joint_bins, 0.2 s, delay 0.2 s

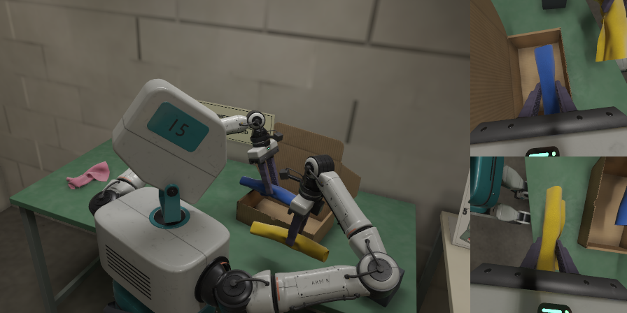R joints 109 51 -76 109 -63 105 -29, 382 -195 158, -1 15 -99, 100 7 0, 36. L joints 110 13 -92 55 -61 87 -41, 569 10 153, 2 -37 -93, -100 -7 1, 36. Torso joints 214. Camera -457 -604 901, 70 54 -47, 63 -77 5

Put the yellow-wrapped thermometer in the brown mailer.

127 132 129 128 128 130 124 64 124 118 127 119 126 124 128 65 128
